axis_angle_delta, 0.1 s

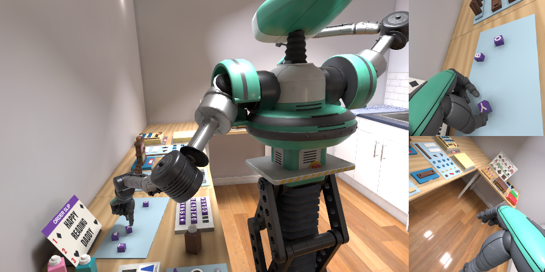R 413 -241 526, 0 0 -100, 100 0 0, 96, tips 15 -12 123, 21 106 124, 4 106 125, -13 107 122, -28 104 102. L 241 546 58, -5 -2 -100, -96 -26 5, 19, tips 15 -23 124, 15 -71 125, 7 -44 74, -10 -40 66, -21 -39 59. Base. Camera -696 509 606, 93 -28 -25, -30 -95 -5

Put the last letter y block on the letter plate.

right position: 0.1 0.0 0.0
left position: -0.1 0.6 -0.7; rotation: 0.34 -0.85 -0.41 2.8; gripper: 1.9; thumb: 0.0 0.0 0.0; index: 0.0 0.0 0.0; middle: 0.0 0.0 0.0; ring: 0.0 0.1 -0.1; little: 0.0 0.0 0.0
base: 0.0 0.0 0.0
